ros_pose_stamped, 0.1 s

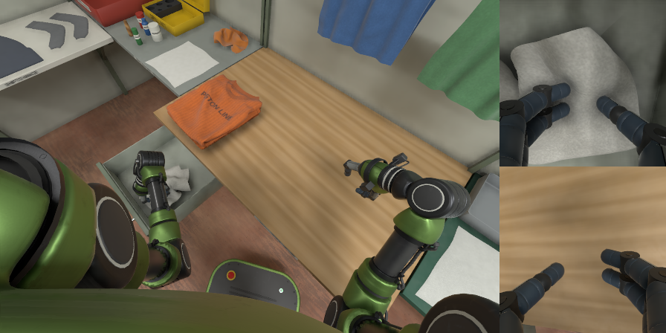R 449 -205 981, 35 7 -93, -51 -82 -26, 39, tips 0 -28 145, 12 27 146, -12 28 147. L 341 477 685, 6 -4 -100, -79 61 -7, 27, tips 0 23 146, 12 -21 147, -12 -21 146. Base. Head 15 60. Camera 96 17 1557, 48 13 -87, 26 -97 0
right_pose: {position: {x: 0.4490, y: -0.2047, z: 0.9808}, orientation: {x: -0.940, y: 0.288, z: -0.160, w: 0.088}}
right_gripper: {position: 0.0389}
right_thumb: {thumb_x: 0.0000, thumb_y: -0.0285, thumb_z: 0.1455}
right_index: {index_x: 0.0115, index_y: 0.0273, index_z: 0.1463}
right_middle: {middle_x: -0.0115, middle_y: 0.0276, middle_z: 0.1465}
left_pose: {position: {x: 0.3411, y: 0.4774, z: 0.6845}, orientation: {x: -0.443, y: 0.896, z: -0.030, w: 0.017}}
left_gripper: {position: 0.0274}
left_thumb: {thumb_x: 0.0000, thumb_y: 0.0234, thumb_z: 0.1457}
left_index: {index_x: 0.0115, index_y: -0.0214, index_z: 0.1469}
left_middle: {middle_x: -0.0115, middle_y: -0.0207, middle_z: 0.1464}
base: {forward: 0.0000, left: 0.0000, turn_left: 0.000}
head: {pan: 0.262, tilt: 1.049}

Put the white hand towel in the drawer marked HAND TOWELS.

right_pose: {position: {x: 0.4495, y: -0.2046, z: 0.9805}, orientation: {x: -0.940, y: 0.288, z: -0.160, w: 0.088}}
right_gripper: {position: 0.0390}
right_thumb: {thumb_x: 0.0000, thumb_y: -0.0288, thumb_z: 0.1455}
right_index: {index_x: 0.0115, index_y: 0.0275, index_z: 0.1462}
right_middle: {middle_x: -0.0115, middle_y: 0.0275, middle_z: 0.1464}
left_pose: {position: {x: 0.3500, y: 0.4744, z: 0.6829}, orientation: {x: -0.431, y: 0.902, z: -0.034, w: 0.015}}
left_gripper: {position: 0.0310}
left_thumb: {thumb_x: 0.0000, thumb_y: 0.0251, thumb_z: 0.1460}
left_index: {index_x: 0.0115, index_y: -0.0241, index_z: 0.1473}
left_middle: {middle_x: -0.0115, middle_y: -0.0227, middle_z: 0.1472}
base: {forward: 0.0000, left: -0.0001, turn_left: 0.000}
head: {pan: 0.261, tilt: 1.049}
